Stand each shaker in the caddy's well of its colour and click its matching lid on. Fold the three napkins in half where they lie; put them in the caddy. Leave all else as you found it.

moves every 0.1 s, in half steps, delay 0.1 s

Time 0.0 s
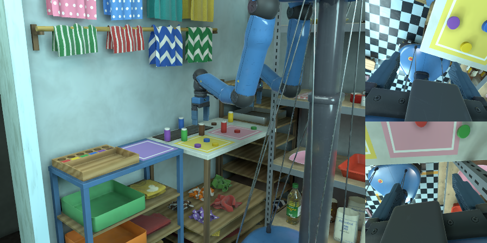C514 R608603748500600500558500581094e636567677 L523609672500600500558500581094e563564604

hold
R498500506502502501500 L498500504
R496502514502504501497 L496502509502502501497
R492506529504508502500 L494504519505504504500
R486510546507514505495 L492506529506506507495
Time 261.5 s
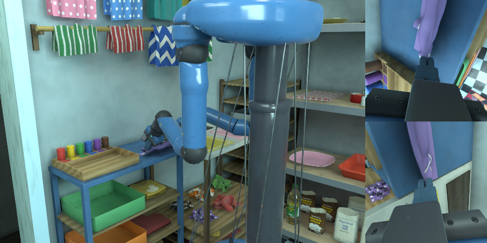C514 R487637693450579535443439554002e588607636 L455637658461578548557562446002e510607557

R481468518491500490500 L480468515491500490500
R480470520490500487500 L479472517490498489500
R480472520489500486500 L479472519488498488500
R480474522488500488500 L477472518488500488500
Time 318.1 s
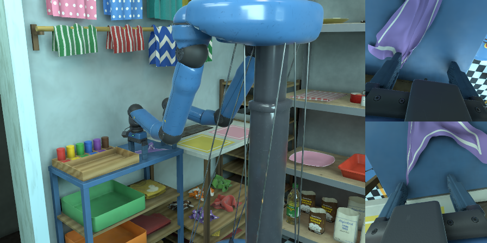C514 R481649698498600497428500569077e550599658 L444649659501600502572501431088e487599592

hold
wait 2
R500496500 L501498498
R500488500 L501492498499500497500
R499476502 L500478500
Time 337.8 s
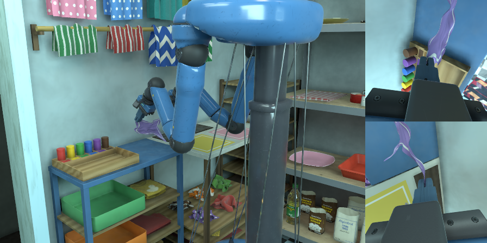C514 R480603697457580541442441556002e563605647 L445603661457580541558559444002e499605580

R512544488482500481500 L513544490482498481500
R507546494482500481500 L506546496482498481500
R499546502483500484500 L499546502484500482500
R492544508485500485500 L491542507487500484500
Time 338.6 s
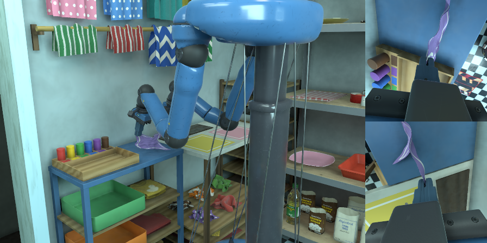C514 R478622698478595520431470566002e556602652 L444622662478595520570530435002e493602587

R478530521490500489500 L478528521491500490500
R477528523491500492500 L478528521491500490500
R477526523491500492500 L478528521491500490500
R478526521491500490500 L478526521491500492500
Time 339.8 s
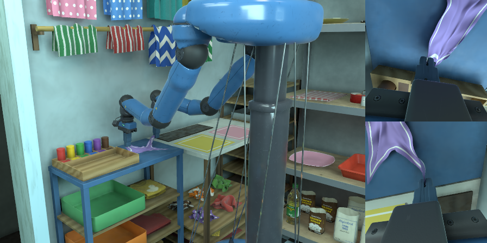C514 R462641714495600504428494569002e534587668 L428641677496600504573506432002e476586608

R480518520499500497500 L481518518497500497500
R487512514498500499500 L486512511
R492506508 L492506508
L497502503
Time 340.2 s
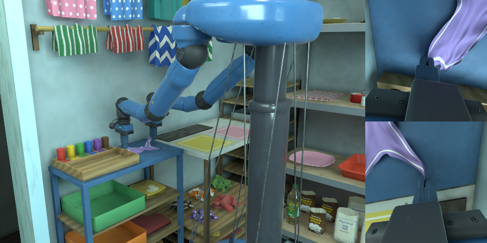C514 R459644718497600502428496569002e528580673 L424645681497600502573504432002e471580614

hold
hold
hold
hold
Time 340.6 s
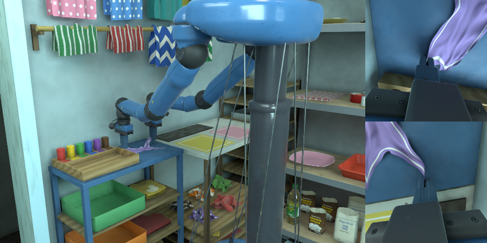C514 R458645718497600503428496569002e528580673 L423645681497600503573504432002e471579614

hold
hold
R500504500496498498500 L500504500499500497500
R500510500494498498500 L500510500499500493500
R500512500494500499500 L500512500499502493500
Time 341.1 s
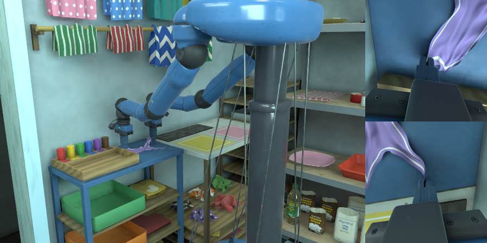C514 R458645718497600501427497569002e527579674 L423645681499600502573503432002e470578614

R500512500494500499514 L501512498501502494514
R500506500496500498508 L500506500502500496508
R500502500498500499514 L500502500501500498514
L503500499500500500500
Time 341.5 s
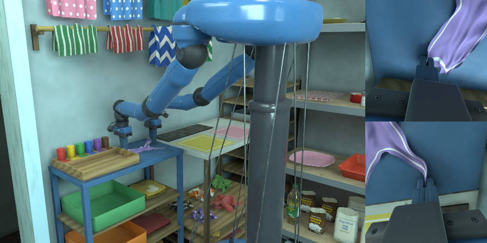C514 R458647718498600497427501569011e525576676 L423648681503600502573500431002e468576615

hold
hold
hold
R501494498 L500494500
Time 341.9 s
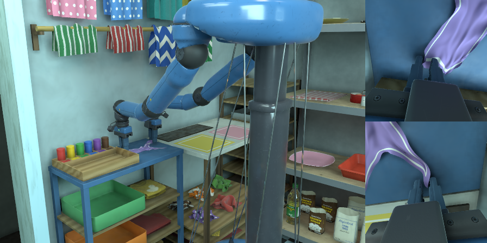C514 R458648718498600497427501569016e525576676 L424648681502600502573500431016e468576615

R501486498 L500486500
R501476498 L501474498
R501468498500498500540 L501466498500498500514
R504468491500492500540 L506470496500492500500
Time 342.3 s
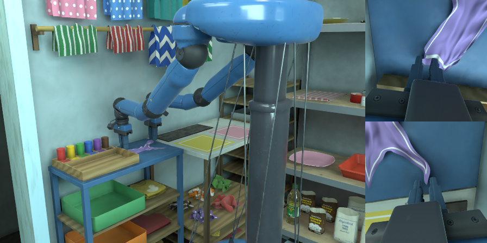C514 R458644718498600497427501569016e526577676 L424644681502600502573500431016e469577615

R506476481500486500540 L510478491500484500500
R509486474500480500540 L511488490500476500500
R511494470500472500540 L508494492500470500500
R510498467500470500540 L508498492498468499500
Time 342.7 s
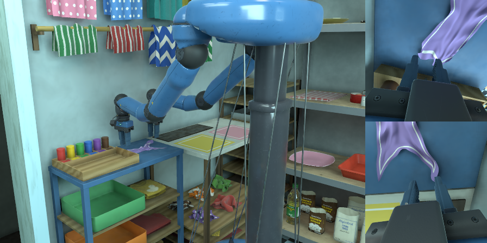C514 R460639713498600497419500559039e528580673 L425639679502600503582500443030e471580613

R510498467500470500531 L510498491498468499500
R513498466500470500500 L511498490500470500500
R513498464500470500500 L511500490500470500500
R511498464498468499500 L511498490500468500500
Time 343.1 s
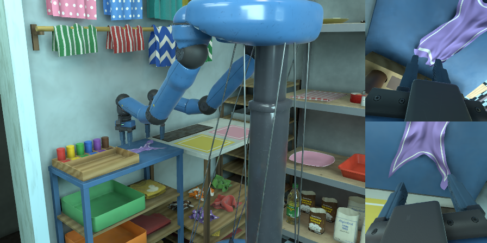C514 R462639706499600497408500538077e532585668 L428639677501600503593500464030e473583611

R511498465498468499500 L512498488500468500500
R511498470500470500500 L512500488500468500500
R509502475500472500500 L508498491500470500500
R507506479500480500500 L508498491500470500500
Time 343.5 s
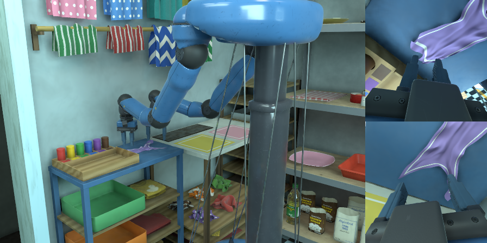C514 R465639699500600497401500515077e535589664 L430639675501600503599500488030e475586608

R506510481500490500500 L510498491500468500500
R503510488500496500500 L509500493500468500500
R502510496 L508502492500470500500
R503508499 L508504492500478500500
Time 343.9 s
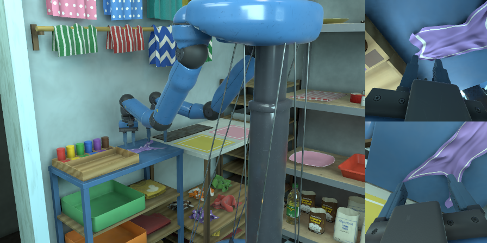C514 R466641695500600497400500507077e537591662 L432639673500600503599500513030e477588606

L510508491500486500500
R500500500 L508512492
L502512496
L500506500
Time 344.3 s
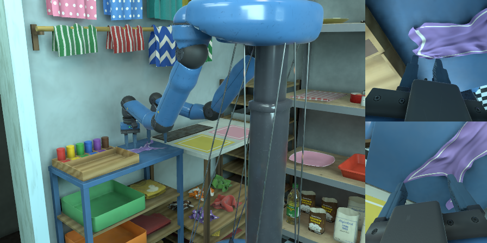C514 R466642695500600497400500507077e537591661 L433641671499600503598500522030e479590604

hold
hold
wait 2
R500504500 L500504500
R498510499 L499512502498502499500
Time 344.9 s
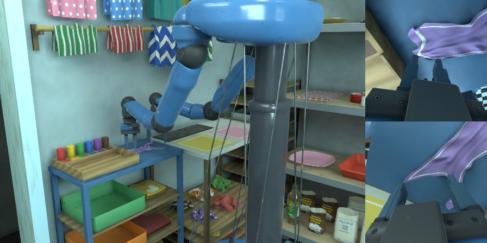C514 R466642695500600497400500507077e537591661 L433642672499600503598500522030e479590604

R497520497502498501500 L501522503498504499500
R497528497504496500500 L503528503497506501500
R499524497503498499500 L502524501
R500514500 L499514502
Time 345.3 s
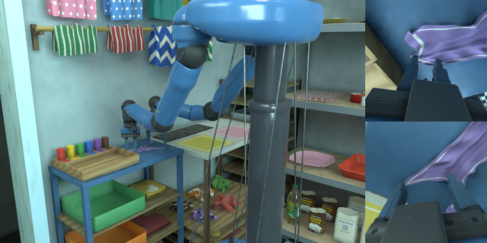C514 R465647695500600498400500506077e537592661 L434647672499600501598500518030e479590605

R500510500 L500510500
R500508500 L501508498
R500506500 L501506498
R500504500 L500506500
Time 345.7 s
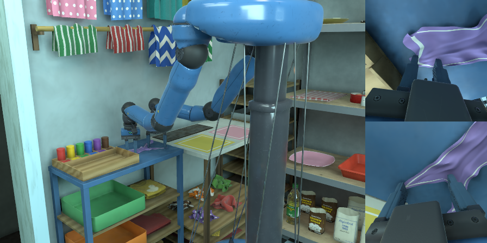C514 R465649695500600498400500506077e537592661 L434649672499600502598500518030e479590605

R500506500
R502506501 L501506498501502498500
R506506501498506499500 L504506495501508498500
R511506500498514499500 L508506491498516499508
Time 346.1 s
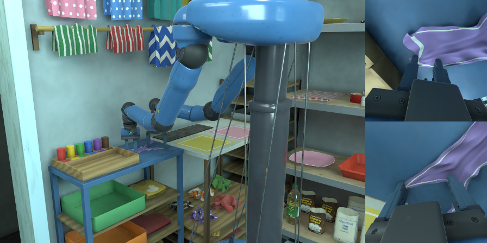C514 R465649695500600498400500506077e537592661 L434649672500600502599500517030e478589605

R514506502500516500500 L510506487498520499500
R517506501501516498500 L510506487498522499513
R517506501499516497500 L511506485498522499500
R516506503498516499500 L511506485498520499518
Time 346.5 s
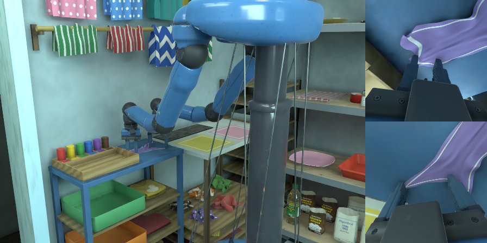C514 R467649695500600499402500518078e539593660 L435649670500600502600500502033e480591603

R516506503500516500500 L510506487498520499500
R516506503500516500505 L508506486498520499505
R514506502498516499500 L510506487498520499500
R515506500499516497500 L508506486498520499505
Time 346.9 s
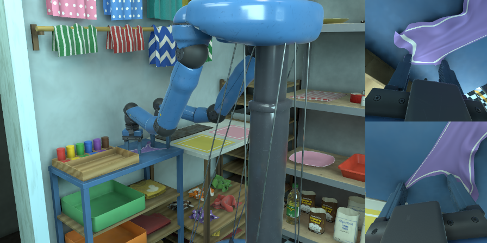C514 R470649696499600498405499530077e541594660 L437649668500600502599501486053e482593601

R517506501501514498500 L509506484499522497500
R517506501500514500500 L509506484499522497506
R516506503500516500500 L511506485498520499500
R516506503500516500500 L508506486498520499504
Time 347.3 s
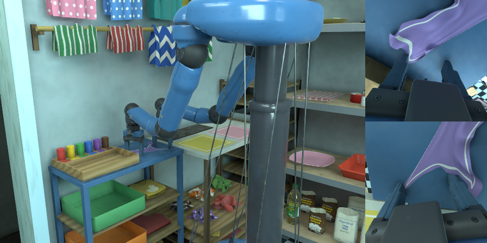C514 R473649696499600498408500540081e543595659 L439649665500600502595500470064e483595598

R516506503500516500500 L510506487498520499500
R514506502500516500505 L510506487498520499505
R515506500500516500500 L511506485499520497500
R517506501500514500500 L510506487499520497505
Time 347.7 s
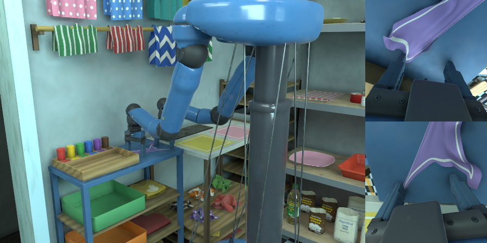C514 R475649697499600498414500551085e545597659 L441649663500600502590501456073e485596596

R516506503500514500500 L511506485498522499500
R516506503501516498500 L510506487498522499505
R515506500501516498500 L509506484496520498500
R515506500500514500505 L507506483498520499504
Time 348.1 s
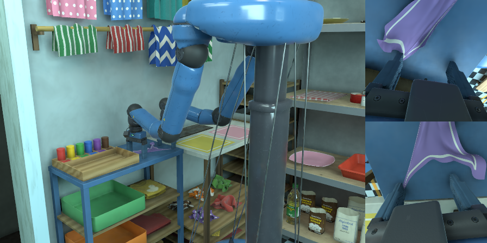C514 R478649697499600499421500561085e548598658 L443649661500600502582501442084e486598594

R514504502500510500500 L506506487499514497500
R512504503500506500500 L502506490499508497504
R510504502500506500500 L502506490498508499500
R510504502500504500508 L500506491498506499503
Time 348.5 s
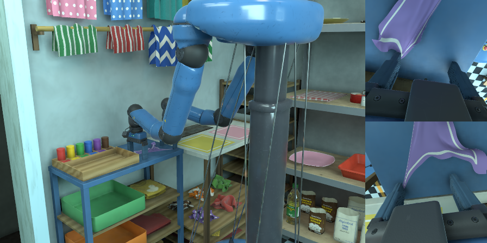C514 R481649698499600498425500566090e549599658 L444649659501600502576501435090e487599592

R508504501500504500500 L500506491498506499500
R507504503500504500500 L500506491498506499500
R507504503 L498506490
R507504503
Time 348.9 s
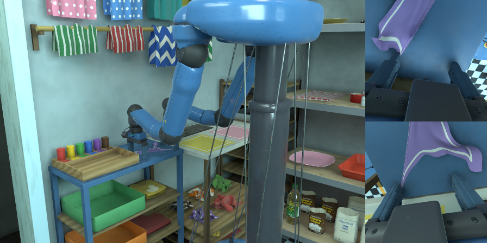C514 R482649698499600498427501569094e550599658 L444649658501600502573501431094e488599591

R505504504 L497506492
R505504504
R505504504 L496506494
R505504504 L494506493
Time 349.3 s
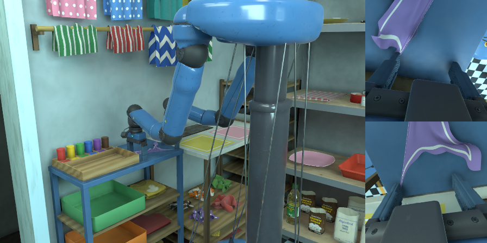C514 R483649699499600498427501569093e551599658 L443649657501600502573501431094e488599591

hold
R503504503
hold
hold
R501500503 L499500497
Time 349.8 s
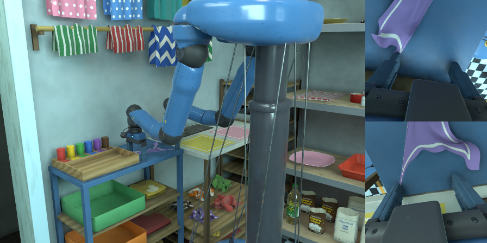C514 R483649699499600498427500569094e551599658 L443649657501600502572501431094e487599590

R501492503 L499492497
R500478500 L500480500
R497468497501502503460 L500468504499500497460
R488468488501508503460 L503466514499508497460
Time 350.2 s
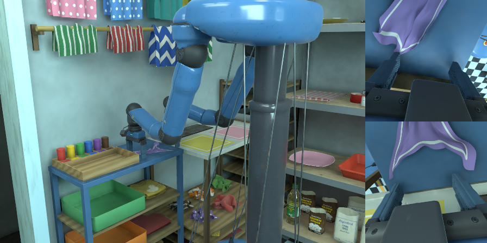C514 R483646699499600498427500569094e551599658 L443646657502600501573500431094e487599591

R478472480500514500460 L501470527500516500460
R470476474500518500500 L503478538500524500460
R467482470500520500460 L503484543501526498460
R468488469500522500460 L503486543501528498460
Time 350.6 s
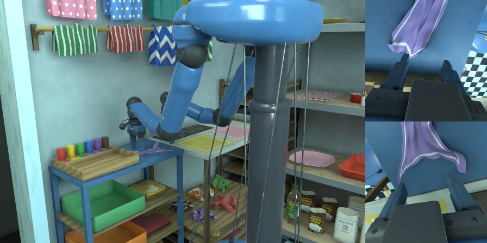C514 R478640694498600499436499577070e548598657 L443640663503600501562499422054e485596596

R470490469500524500460 L502490540500530500460
R472496470499522502460 L503496534500526500467
R476504474499520502466 L503502528500522500500
R484506482500516500500 L502504520500516500500
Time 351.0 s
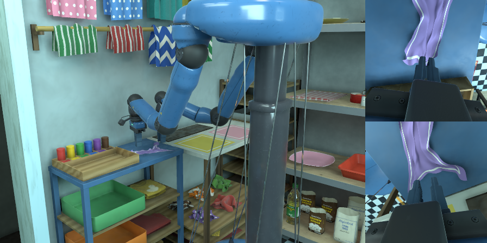C514 R471639688497600499450499586012e545597656 L444639672503600500545499411000e483592603

R491502492500510500500 L502504512500510500500
R495500496
L500500500502502501500
L500498500
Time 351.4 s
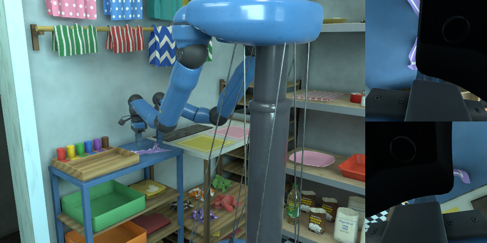C514 R469639686497600499456499590000e543596655 L444640674503600500539498408000e482590605

hold
hold
hold
R500504500 L500504500
R498510499498502499500 L500510500500498500500
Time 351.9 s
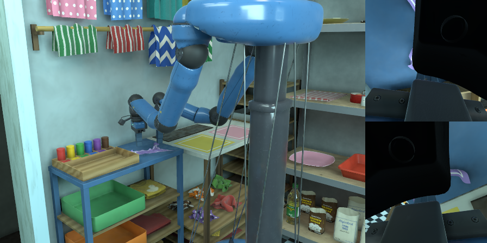C514 R469640686497600499455499590000e543596655 L444640674503600500538499408000e482591605

R493518497 L500518500500496500500
R491524496501502498500 L502526501501496503500
R492528494501504498500 L502530501501496503500
R491528496 L502526501
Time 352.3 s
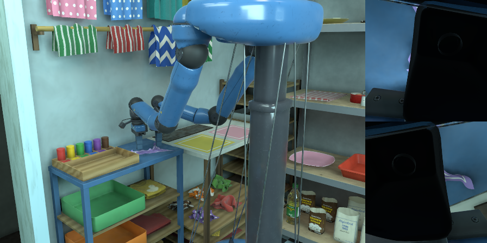C514 R468644685498600499457500590000e542596655 L444644674502600501541500409000e483591605

R494520498500502500500 L500518500
R498512499 L500512500
R500510500 L500510500
R501508498 L500508500
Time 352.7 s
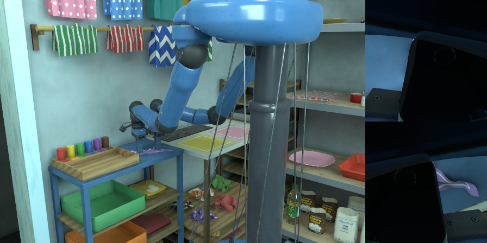C514 R467648685498600499458500591000e541596655 L444648674502600501541500409000e483591605

R503506499 L500506500
R503508499 L500508500
hold
hold
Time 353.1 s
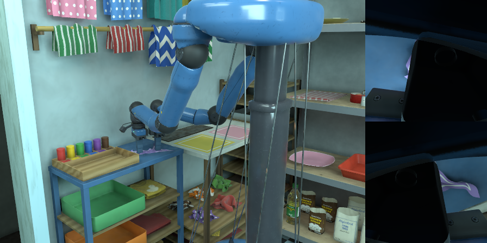C514 R467649685498600500458500591000e542596655 L444649674502600501541500409000e483591605

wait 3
R501512498499500497514 L500514500500498500514
R501516498499500497512 L500516500500498500512
L500518500
hold
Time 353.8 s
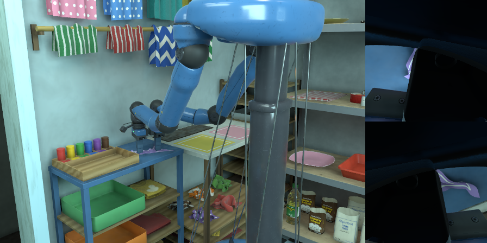C514 R467649685499600500458499591000e541595655 L444649674501600501542501409000e483591605

hold
L502518494
hold
R503516497498500499507 L503518493499500497507
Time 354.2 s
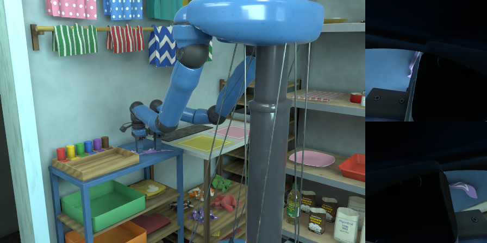C514 R467649685499600500458500591011e541595655 L444649675500600501542501409011e483591605

hold
hold
hold
hold
